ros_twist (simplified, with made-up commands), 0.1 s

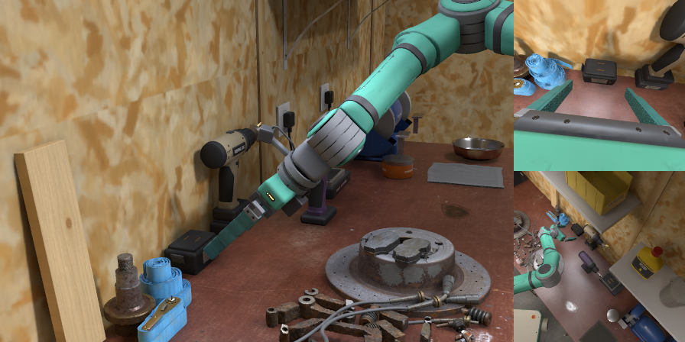R 649 -446 968, 49 -51 -71, -72 -69 0, 128. Camera 960 485 1375, -35 -89 -28, -93 37 -3

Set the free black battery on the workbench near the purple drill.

twist: {linear: {x: 0.000, y: 0.000, z: 0.000}, angular: {x: 0.00, y: 0.00, z: 0.00}}
gripper: {position: 0.128}
